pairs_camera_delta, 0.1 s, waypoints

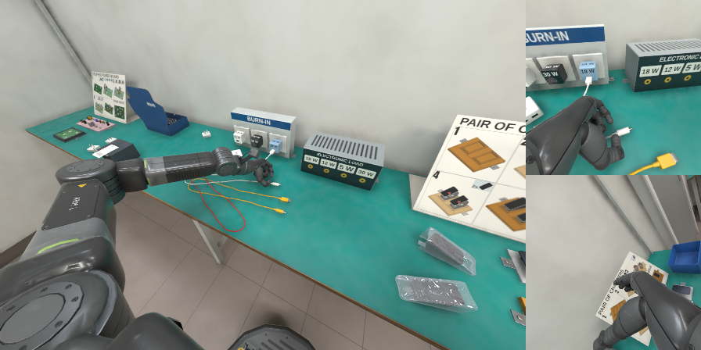R 488 -105 183, 3 -48 88, 99 13 4, 96, tips 15 -12 123, 21 106 124, 4 106 125, -13 107 122, -28 104 102. L 33 22 688, 57 70 42, -30 66 -69, 10, tips 18 -29 107, 17 -66 108, 6 -43 74, -10 -40 66, -21 -39 60. Base. Head 28 37. Camera 506, -6 -73 -68

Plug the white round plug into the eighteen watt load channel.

R: position x=+0 y=+0 z=+0 rotation rx=+0.1 ry=+0.0 rz=+0.0 | L: position x=+16 y=+16 z=+9 rotation rx=+2.6 ry=-5.4 rz=+5.0 grip=+1 thumb thumb_x=+0 thumb_y=+0 thumb_z=-1 index index_x=+0 index_y=+0 index_z=+0 middle middle_x=+0 middle_y=+0 middle_z=+0 ring ring_x=+0 ring_y=+0 ring_z=+0 little little_x=+0 little_y=+0 little_z=+0 | base forward=+0 left=+0 turn_left=+0.0 | head pan=-0.9 tilt=+0.1
